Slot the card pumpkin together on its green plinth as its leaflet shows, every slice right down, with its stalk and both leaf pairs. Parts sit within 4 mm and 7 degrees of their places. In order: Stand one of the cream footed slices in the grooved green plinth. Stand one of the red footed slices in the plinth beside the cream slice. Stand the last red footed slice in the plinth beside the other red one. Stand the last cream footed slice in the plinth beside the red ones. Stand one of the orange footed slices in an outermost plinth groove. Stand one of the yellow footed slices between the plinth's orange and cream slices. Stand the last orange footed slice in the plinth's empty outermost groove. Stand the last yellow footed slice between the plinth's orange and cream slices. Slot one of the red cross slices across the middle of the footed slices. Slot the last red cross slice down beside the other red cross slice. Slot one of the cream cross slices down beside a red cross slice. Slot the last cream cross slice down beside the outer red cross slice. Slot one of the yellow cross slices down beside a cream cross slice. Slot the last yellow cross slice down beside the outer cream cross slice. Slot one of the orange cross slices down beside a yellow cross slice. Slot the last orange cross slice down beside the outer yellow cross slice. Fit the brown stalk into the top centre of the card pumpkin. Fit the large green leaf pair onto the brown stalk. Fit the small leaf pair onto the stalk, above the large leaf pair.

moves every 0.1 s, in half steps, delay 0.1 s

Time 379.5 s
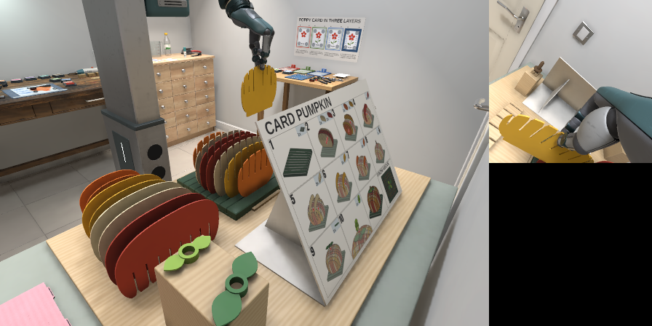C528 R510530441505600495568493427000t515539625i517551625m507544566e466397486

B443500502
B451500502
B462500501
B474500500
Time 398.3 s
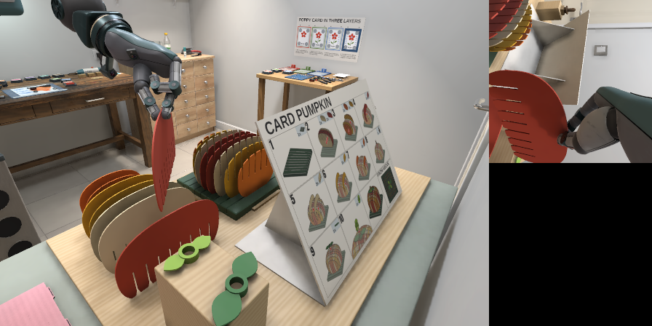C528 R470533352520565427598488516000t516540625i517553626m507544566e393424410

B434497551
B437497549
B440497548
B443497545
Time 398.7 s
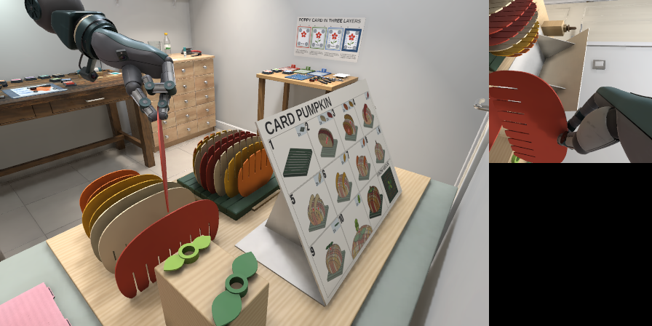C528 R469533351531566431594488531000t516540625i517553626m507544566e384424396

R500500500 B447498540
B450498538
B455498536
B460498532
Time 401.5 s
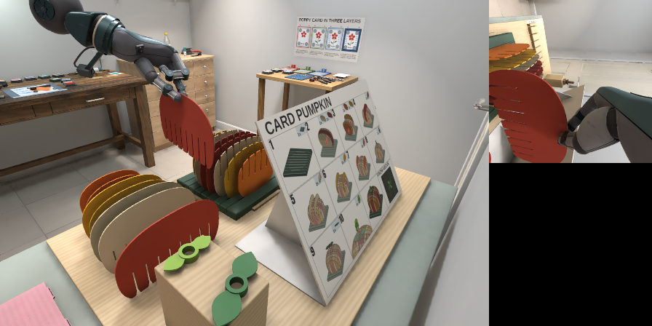C528 R472533379556565449574488566000t516540625i517553626m507544566e374426384

R538502547500492500500
R538502549500492498500
R538502549500492498500
R538502551500492500500
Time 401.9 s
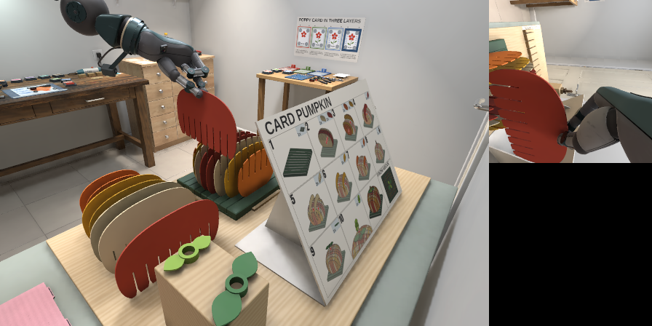C528 R482534391559565453570488571000t516540625i517553626m507544566e376432390

R540500550500494498500
R538502549502494498500
R538504549500494500500
R538502549500494500500
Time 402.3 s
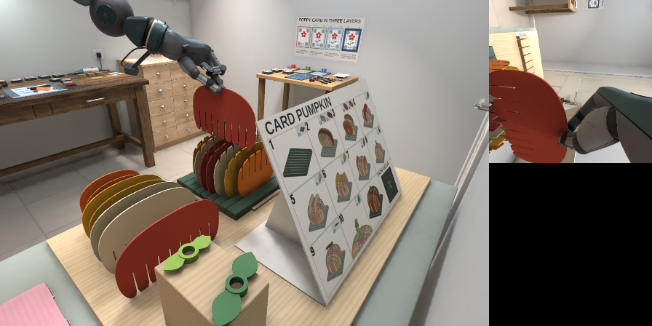C528 R490535401562565456566488574000t516540625i517553626m507544566e377440394

R532502545500494498500
R526502534500496498500
R513500520
hold
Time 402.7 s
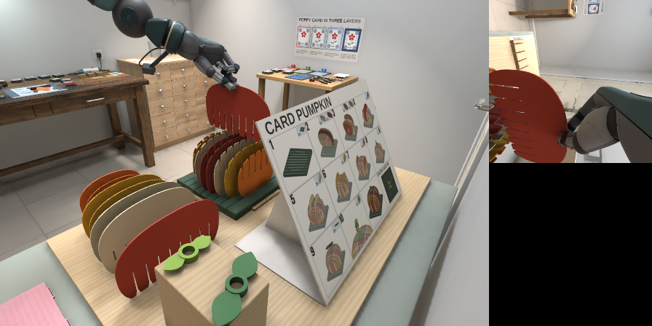C528 R496535408563565458564487576000t516540625i517553626m507544566e378446397

R499500504
hold
R500502502500500500500
R500508500
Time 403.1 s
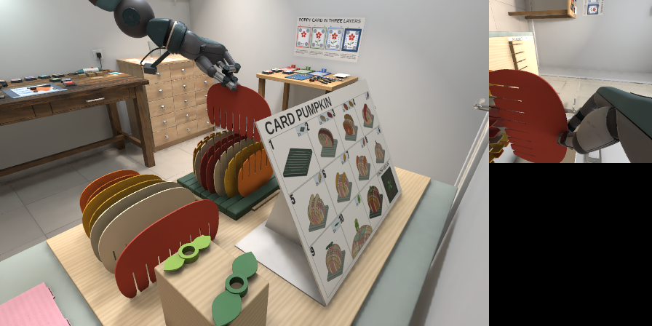C528 R496535408563565458564487576000t516540625i517553626m507544566e378446397

R500518500498500498500
R500534500
R500550500
R500558500500500500500
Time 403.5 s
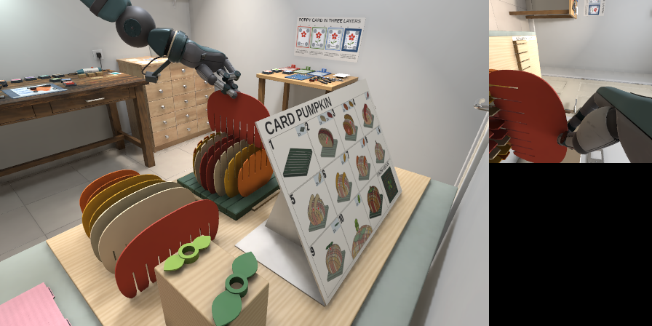C528 R496541408564564458563487576000t516540625i517553626m507544566e378450397

R500558502
R500552502
R498544500
R498526500
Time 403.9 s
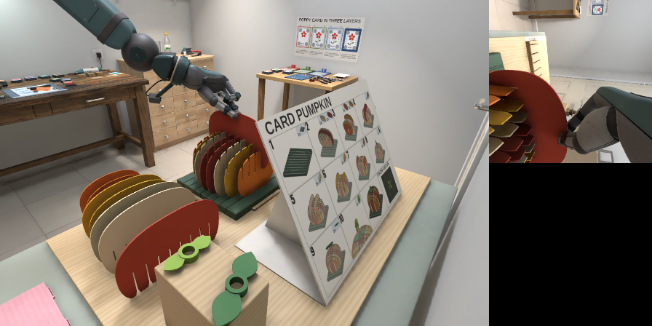C528 R496553409564564458563487576000t516540625i517553626m507544566e379462397

hold
hold
hold
hold
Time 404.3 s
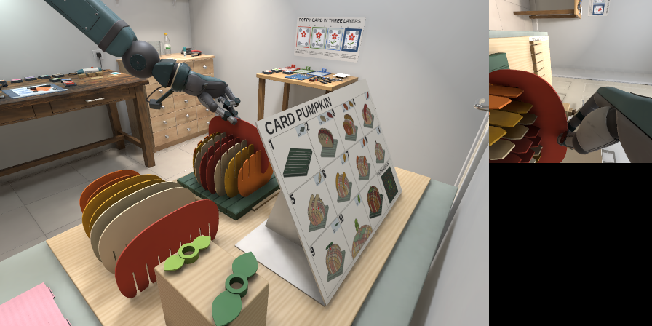C528 R496555409564564458563487576000t516540625i517553626m507544566e378466397

R500518502
R500536502
R500544502
R500538500
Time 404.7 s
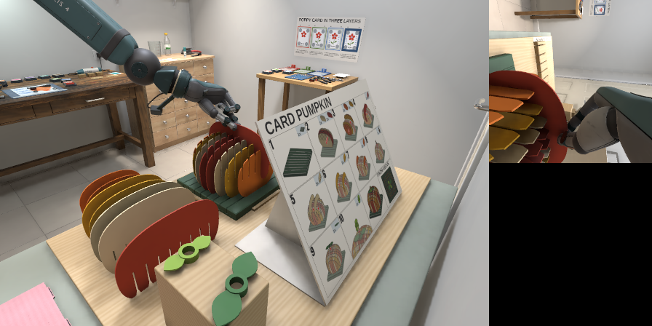C528 R496560409564564458563487576000t516540625i517553626m507544566e378471397

R500524500
hold
hold
Rt501505499i500495499
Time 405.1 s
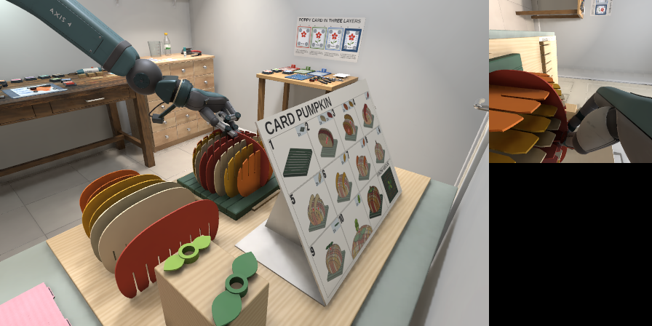C528 R496564409564564458563487576000t516540625i517553626m507544566e376478397

Rt500502500i500498500
Rt500499500i500501500
Rt500497499i500503500
Rt501495500i500505500
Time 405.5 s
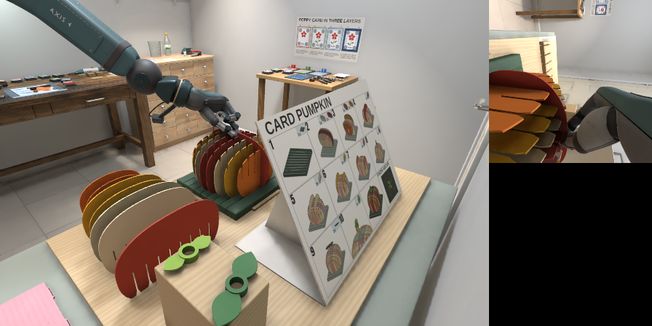C528 R496564409564564458563487576000t515539625i516554626m507544566e376478397

Rt500495500i499505500m500500504
Rt500496500i499503500m500500502
R498500500m500500502
R498498500t500498499m500500502
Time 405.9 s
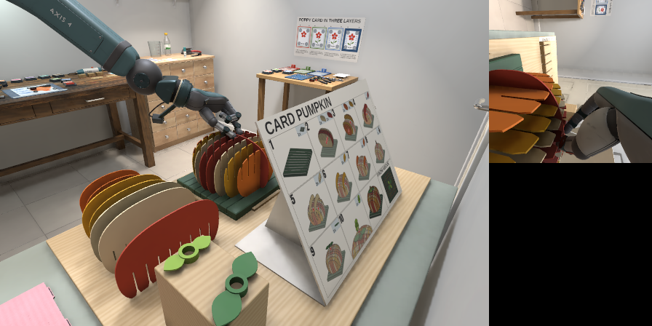C528 R496564409564564458563487576002t515534625i516558626m507544569e376478397

R500486500
R501472496t500497500i500501500m500500502
R495472477500502500500t500500501m500500502
R486482456500506502500m500500502
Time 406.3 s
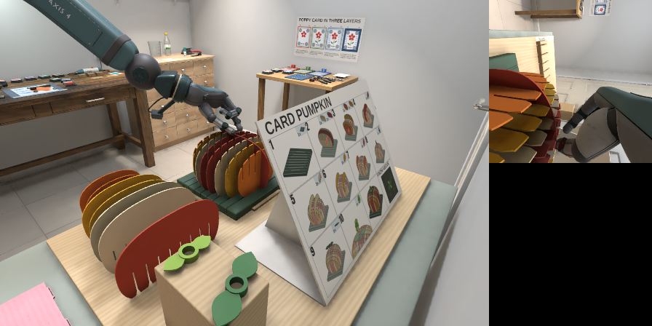C528 R496560407564564457564487576004t515532624i516559626m507544572e378471396

R479490433500510500500t500502500m500500502
R475494416500512500500m500500502
R475496414498512502500
R477494418498510502500
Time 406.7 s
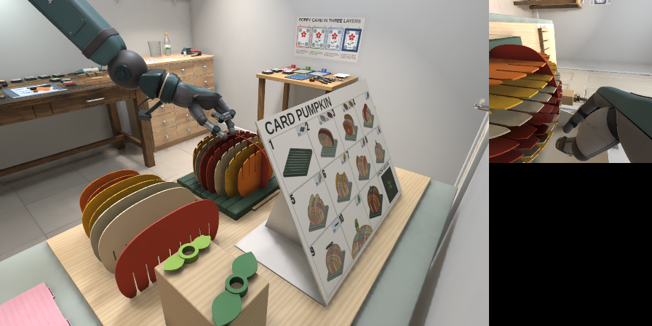C528 R491558393561564453569487572002t515534624i516559626m507544574e379464392

R480496435500510500500
R488498454500506500500
R494500473
R499498492500502500500
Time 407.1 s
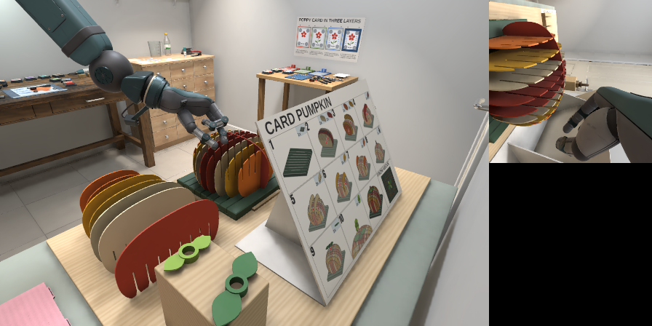C528 R488558381558564449573488568002t515534624i516559626m507544574e380459386

R500500498
hold
hold
hold
B501500499
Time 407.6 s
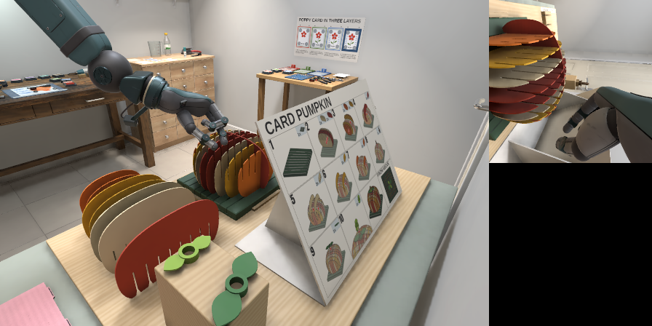C528 R488558380558564449573488567002t515534624i516559626m507544574e380459385

B504500496
B509500493
B514500490
B520500488
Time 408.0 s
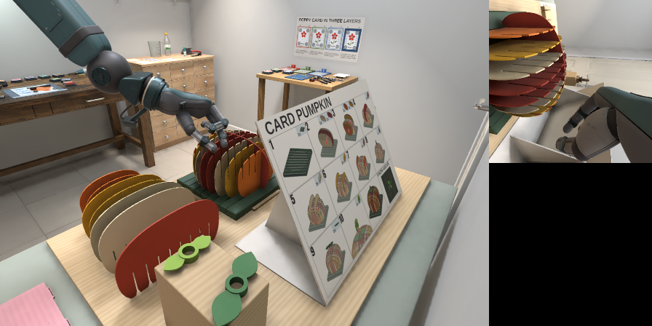C528 R488558377556564448575488565002t515534624i516559626m507544574e380459385

B525500486
B529500484
B533500481
B538500477
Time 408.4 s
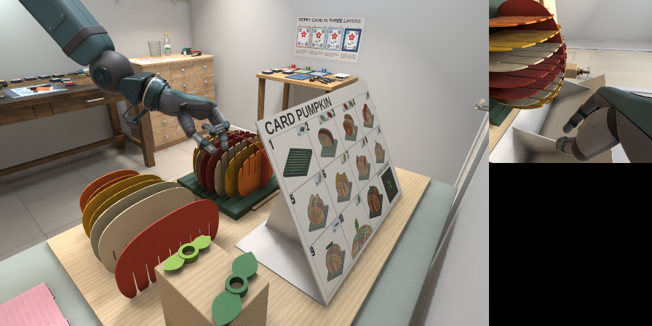C528 R489558374552564443580488559002t515534624i516559626m507544574e381459390

R498500500 B543500472
R498500500 B547500467
B550500462
B554500457
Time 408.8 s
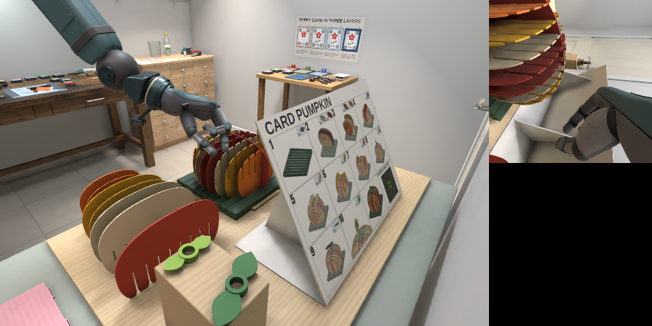C528 R489558372546564438586488550002t515534624i516559626m507544574e384459399

B557499452
R502500500 B561499448
B563499445
R500500500 B566498441
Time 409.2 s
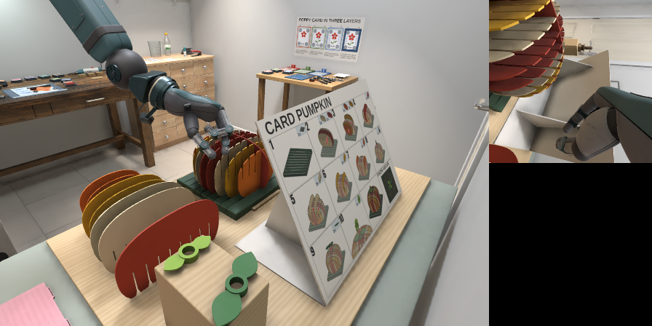C528 R489558369535564431593488535002t515534624i516559626m507544574e391459414

B568497437
R500500498 B571497437
B572497436
B573497434
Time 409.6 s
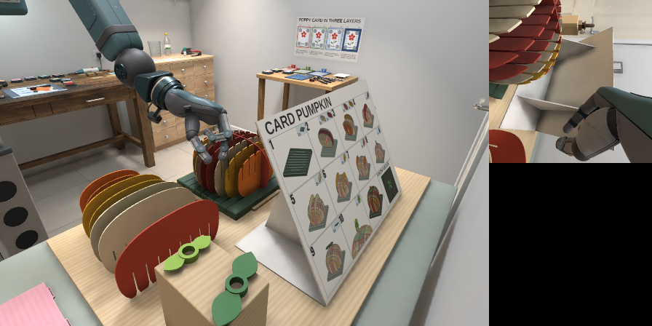C528 R488557364523564427597488520002t515534624i516559626m507544574e397459423

B574496433
B574496433
B575496433
B575496434
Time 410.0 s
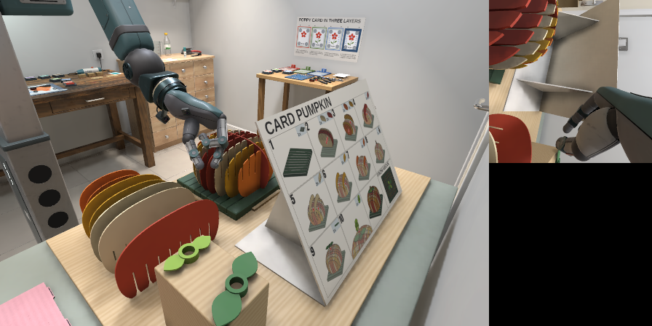C528 R485557357508564424599488500002t515534624i516559626m507544574e407459433

B574496434
B573495435
B573495436
B571496440
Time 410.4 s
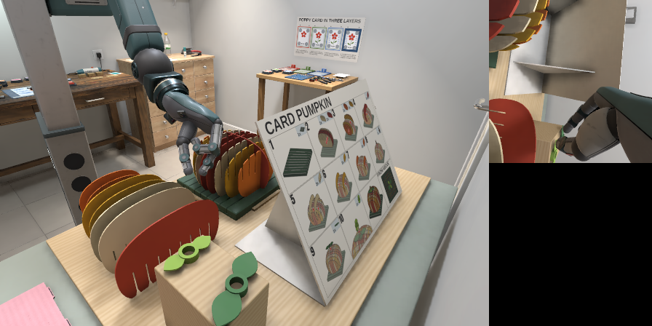C528 R481557352492564424597488480002t515534624i516559626m507544574e420459442

B569496442
B567496442
B565496444
B561496447
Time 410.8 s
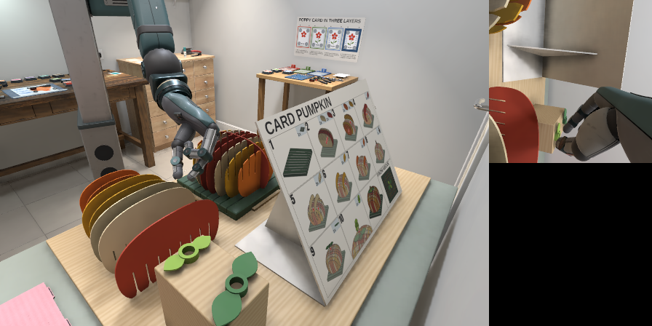C528 R477558348479564426592488463002t515534624i516559626m507544574e434459448

B558497450
B555497454
R500500500 B552497456
B548497459
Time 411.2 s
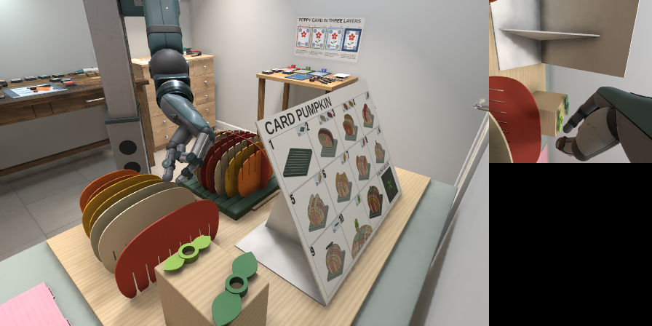C528 R473558345468564430585488449002t515534624i516559626m507544574e446459451

B544498464
B539498467
R500500500 B535498470
B530499475
